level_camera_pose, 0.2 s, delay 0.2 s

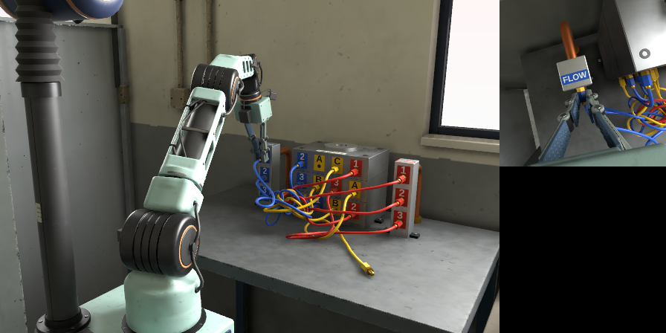R 34 295 1426, 17 96 24, 82 0 -57, 14. Base. Camera 474, 0 23 97, 100 0 0
R509574606517596524582500443014 B500500500

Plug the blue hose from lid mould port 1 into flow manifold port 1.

R508574606518595526582500443000
